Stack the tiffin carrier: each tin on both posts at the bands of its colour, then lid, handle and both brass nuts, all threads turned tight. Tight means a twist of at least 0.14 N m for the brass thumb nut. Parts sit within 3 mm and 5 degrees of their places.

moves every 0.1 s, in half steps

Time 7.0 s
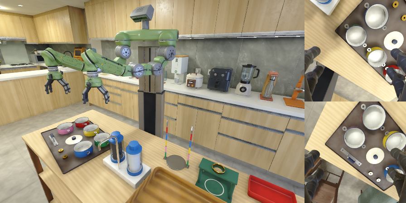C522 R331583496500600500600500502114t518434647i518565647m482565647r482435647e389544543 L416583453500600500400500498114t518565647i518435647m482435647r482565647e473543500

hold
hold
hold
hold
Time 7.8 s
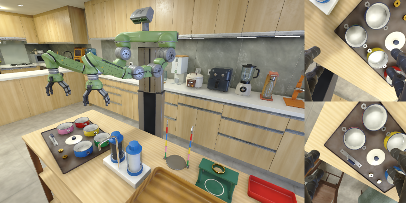C522 R331588496500600500600500502114t518434647i518565647m482565647r482435647e389548543 L416588453500600500400500498114t518565647i518435647m482435647r482565647e473547500

R504550501e498550496 L504550501e500548497
R504546501e497548498 L507548500e500548497
R504540501e497544498 L506542502e497544498
R503540502e497544498 L503540502e497542498
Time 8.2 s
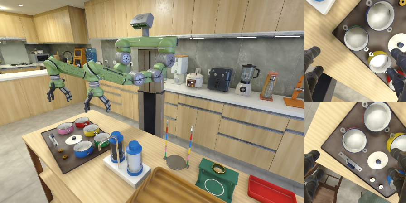C522 R331599496500600500600500502114t518434647i518565647m482565647r482435647e389558543 L417599453500600500400500498114t518565647i518435647m482435647r482565647e474558500

R503542502e497546498 L502542504e497542498
R503540502e495544497 L503540502e497540498
R503530502e495534497 L503532502e497534498
R503514502e495520497 L504516501e498520496
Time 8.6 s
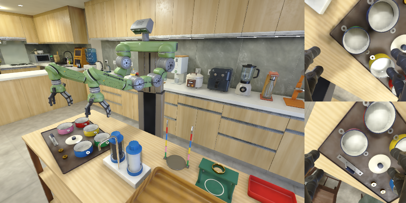C522 R331607496500600500600500502114t518435647i518565647m482565647r482435647e389567543 L416607453500600500400500498114t518565647i518435647m482435647r482565647e473566500

hold
hold
hold
hold
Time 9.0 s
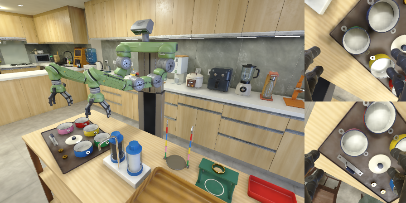C522 R332607496500600500600500502114t518434647i518565647m482565647r482435647e389568543 L417607453500600500400500498114t518565647i518435647m482435647r482565647e473567500

R503528500e502510501 L505528503
R503558500 L505558503
R506588499 L506588502
R504600498 L504600501
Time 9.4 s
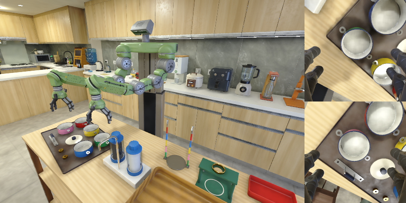C522 R332621496500600500600500502115t518434647i518565647m482565647r482435647e390574543 L417621453501600500400501498114t518565647i518435647m482435647r482565647e474575501

R506608499 L506608502
R504600501 L506598502
R504578501 L506578502
R504552501 L505554503
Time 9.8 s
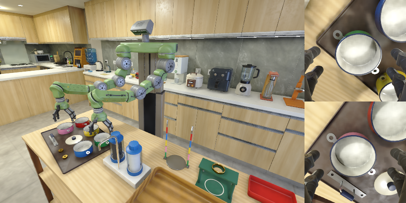C522 R332640495500600500600500502115t518434647i518565647m482565647r482435647e391586544 L417640453501600500400501498114t518565647i518435647m482435647r482565647e476584502

R506526502 L503526502
hold
R503498502500498500500
R502498501
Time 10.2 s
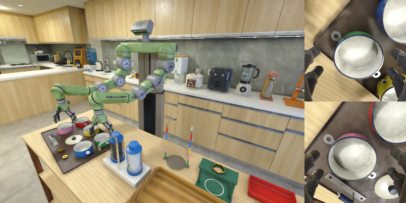C522 R332642496500600500600500503115t518434647i518565647m482565647r482435647e392588544 L417642453500600500400500498114t518565647i518435647m482435647r482565647e476586503

hold
hold
hold
R503496502
R502496504 L502496504
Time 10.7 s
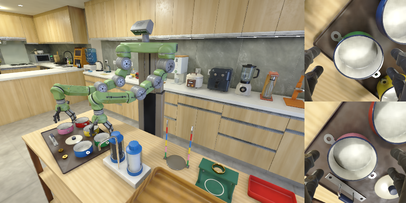C522 R332642495500600500600500503115t518434647i518565647m482565647r482435647e392588544 L417642453500600500400500498114t518565647i518435647m482435647r482565647e476586503

hold
hold
hold
R498520489t500501500i500499500m500499500r500501500 L498522513500498500500t500497500i500503500m500503500r500497500
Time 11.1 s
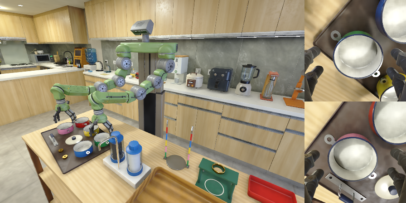C522 R332643495500600500600500503114t518435647i518565647m482565647r482435647e392588544 L417642453500600500400500497114t518565647i518435647m482435647r482565647e476586503

R495544477 L494546523t500493501i500509502m500509502r500491502
R495554479t500501500 L496558519t500497500i500502500m500502500r500498500
R500550490 L499552509t500502499i500498499m500498499r500502499
R501530498 L501532506
